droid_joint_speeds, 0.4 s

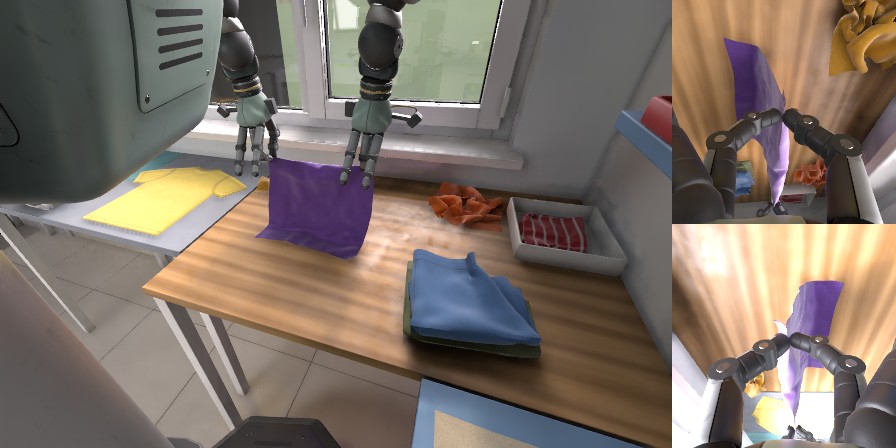R joints 99 55 -118 115 -63 -6 -15, 473 -263 195, 8 8 -99, -96 29 -5, 0, tips 0 -3 141, 23 103 129, 0 13 144, -23 102 129. L joints 94 9 -112 87 -61 3 -29, 542 -28 194, 7 -13 -99, 95 -29 10, 0, tips 0 8 143, 23 -102 129, 0 -10 144, -23 -103 129. Torso joints 832. Base. Camera -160 -244 482, 81 8 -58, 6 -100 -5

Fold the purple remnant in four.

[-0.15, -0.11, -0.08, -0.33, 0.26, -0.14, -0.22, 1.00, 0.000, 0.000, 0.000, 0.000, 0.000, 0.000, 0.000, 0.000, 0.000, 0.000, 0.000, 0.000, -0.16, -0.21, -0.11, -0.54, 0.15, 0.06, -0.25, 1.00, 0.000, 0.000, 0.000, 0.000, 0.000, 0.000, 0.000, 0.000, 0.000, 0.000, 0.000, 0.000, 0.009, 0.000, 0.000, 0.000]
